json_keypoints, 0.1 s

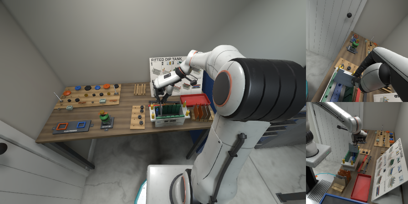R 505 113 171, -12 9 -99, 4 100 8, 0, tips 21 58 176, 23 75 178, 9 65 89, -14 61 79, -31 60 72. Base. Camera 20 157 710, 66 0 -75, 1 -100 0
{"arm": {"points": [518.6, 102.3, 289.8, 504.1, 102.8, 170.2, 504.9, 122.7, 171.9], "thumb": [21.3, 58.4, 175.8], "index": [23.4, 74.6, 178.0], "middle": [9.1, 64.6, 89.1], "ring": [-14.0, 60.6, 79.2], "little": [-31.3, 59.5, 72.3]}, "base": [0.0, 0.0, 0.000]}

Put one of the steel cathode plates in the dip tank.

{"arm": {"points": [518.5, 102.7, 269.0, 503.9, 103.2, 149.5, 504.8, 123.2, 151.2], "thumb": [26.2, 87.5, 163.7], "index": [29.4, 44.0, 163.8], "middle": [9.1, 64.5, 88.9], "ring": [-14.3, 60.2, 79.3], "little": [-30.8, 59.5, 72.4]}, "base": [-0.1, -0.1, 0.000]}
